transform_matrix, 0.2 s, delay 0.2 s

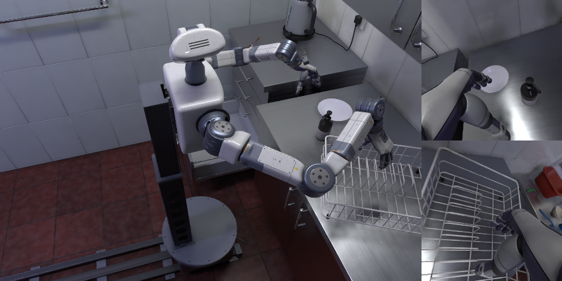R 639 -338 1103, -9 15 -98, 58 -80 -17, 80, tips 15 0 125, 21 94 125, 4 94 125, -12 95 122, -28 95 107. L 580 72 1129, 3 -30 -95, -98 -19 3, 96, tips 15 11 123, 21 -104 125, 4 -105 125, -13 -105 122, -28 -103 103. Base. Camera -142 -949 2077, 16 66 -74, 96 -28 -3
right matrix: 0.810 0.579 -0.089 0.639 0.586 -0.797 0.150 -0.338 0.016 -0.174 -0.985 1.103; gripper: 0.080; thumb: 0.015 0.000 0.125; index: 0.021 0.094 0.125; middle: 0.004 0.094 0.125; ring: -0.012 0.095 0.122; little: -0.028 0.095 0.107
left matrix: 0.190 -0.981 0.033 0.580 -0.934 -0.191 -0.300 0.072 0.301 0.026 -0.953 1.129; gripper: 0.096; thumb: 0.015 0.011 0.123; index: 0.021 -0.104 0.125; middle: 0.004 -0.105 0.125; ring: -0.013 -0.105 0.122; little: -0.028 -0.103 0.103
base: 0.000 0.000 0.000

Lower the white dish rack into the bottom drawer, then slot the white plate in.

right matrix: 0.633 0.773 -0.049 0.684 0.774 -0.631 0.058 -0.366 0.013 -0.075 -0.997 1.083; thumb: 0.015 -0.001 0.125; index: 0.021 0.095 0.125; middle: 0.004 0.095 0.125
left matrix: 0.228 -0.961 0.157 0.648 -0.803 -0.277 -0.529 0.081 0.551 -0.005 -0.834 1.053; index: 0.021 -0.104 0.124; middle: 0.004 -0.104 0.125
